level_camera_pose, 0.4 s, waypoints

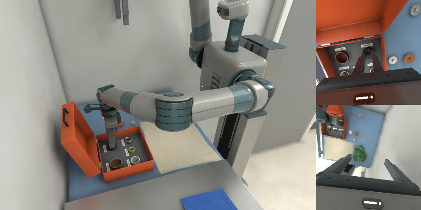R -169 235 1067, 0 100 0, -39 0 92, 128. L -202 695 694, -5 100 -1, -31 0 95, 23. Base. Camera 749, 1 57 82, 100 -2 0
R458559517500600500461500592128 L449674423495600499469500595023 B500500500

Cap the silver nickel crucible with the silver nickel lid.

L449666424495600498469500595023
